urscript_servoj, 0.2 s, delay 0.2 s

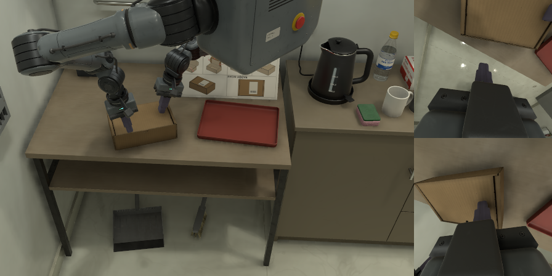R joints 19 12 -52 82 -49 -54 125, 385 42 86, 13 30 -95, -38 -87 -32, 0. L joints 70 51 -114 110 -50 -17 118, 322 228 144, -7 -15 -99, -39 -91 16, 0. Torso joints 562. Base. Camera -717 839 1202, 53 -50 -68, -67 -74 2
servoj([0.3308, 0.2063, -0.9059, 1.4280, -0.8601, -0.9409, 2.1748]) # right
rq_move(255) # right
servoj([1.2149, 0.8987, -1.9966, 1.9235, -0.8762, -0.2947, 2.0659]) # left
rq_move(255) # left
set_torso([0.562])
set_base([0.000, 0.000, 0.0000])

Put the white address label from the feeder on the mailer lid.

servoj([0.2890, 0.2303, -0.7466, 1.6525, -1.2358, -1.0469, 2.4426]) # right
servoj([1.2159, 0.9000, -1.9965, 1.9247, -0.8773, -0.2948, 2.0666]) # left
rq_move(254) # left
set_base([0.000, 0.000, -0.0001])
